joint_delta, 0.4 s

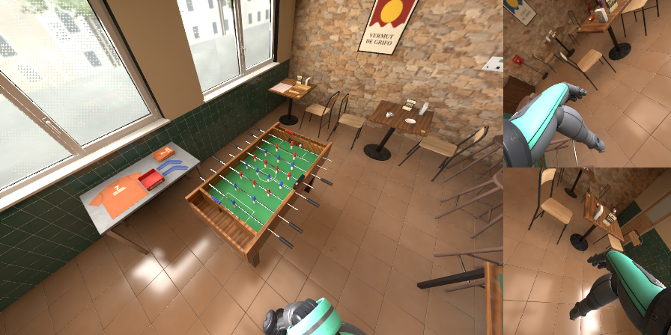R joints 18 11 -32 109 -2 -85 33, 480 -64 259, 4 0 -100, 100 0 4, 96, tips 15 -12 123, 21 106 124, 4 106 125, -13 107 122, -28 104 102. L joints -13 30 19 121 34 -74 1, 403 371 253, 3 0 -100, -100 0 -3, 96, tips 15 12 123, 21 -106 124, 4 -106 125, -13 -107 122, -28 -104 102. Torso joints 446. Base. Camera 150 -309 1436, -31 -59 -74, -85 52 -6

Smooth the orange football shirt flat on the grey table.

R500500500501500500500500t500500500 L499500500501500500500500t500500500r500500500l500500500 B582498439
